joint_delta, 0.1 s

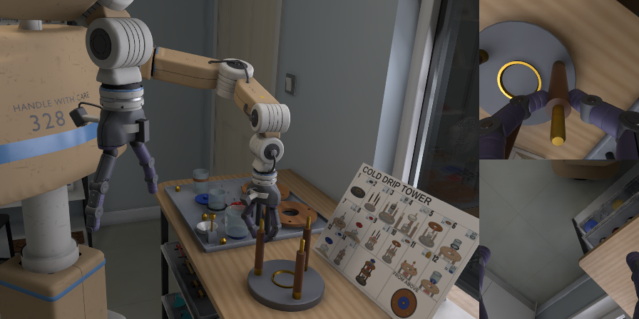R joints 124 22 -102 104 -84 31 80, 366 -184 397, 0 0 -100, 0 100 0, 126, tips 0 -74 146, 0 74 147. L joints 82 28 -102 75 -73 -3 126, 437 266 138, 0 0 -100, -98 21 0, 15, tips 0 16 145, 0 -16 146. Torso joints 654. Base. Camera 751 -694 687, -35 88 -33, 92 38 5

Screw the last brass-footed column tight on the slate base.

R498501500502501498502500 L530495440513537533228486t500481491i500533482 T501
